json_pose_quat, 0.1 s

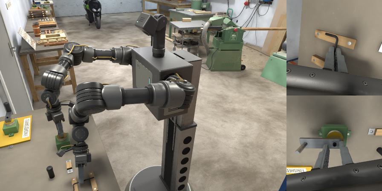R 588 -61 112, 0 0 -100, -24 97 0, 26. L 536 232 25, 17 49 -85, 0 -86 -50, 4. Base. Camera 523 908 807, -34 -80 -50, -92 40 0
{"right": {"position": [0.588, -0.061, 0.112], "rotation": [0.000, -0.122, 0.993, -0.002], "gripper": 0.026}, "left": {"position": [0.536, 0.232, 0.025], "rotation": [0.259, -0.962, 0.025, -0.084], "gripper": 0.004}, "base": [0.000, 0.000, 0.000]}

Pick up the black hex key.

{"right": {"position": [0.588, -0.060, 0.115]}, "left": {"position": [0.536, 0.232, 0.024], "gripper": 0.000}}
